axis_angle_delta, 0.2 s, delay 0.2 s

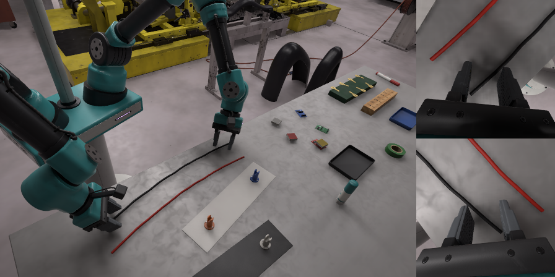R 559 -234 24, 31 39 -87, 78 -63 0, 42. L 623 183 23, 18 -49 -85, -94 -35 0, 42. Camera 925 -391 647, -39 62 -68, 80 60 8

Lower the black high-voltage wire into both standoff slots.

right position: 0.1 0.0 -0.7; rotation: 0.55 -0.41 -0.72 0.1
left position: 0.0 0.0 -0.4; rotation: 0.02 -0.74 0.67 0.1
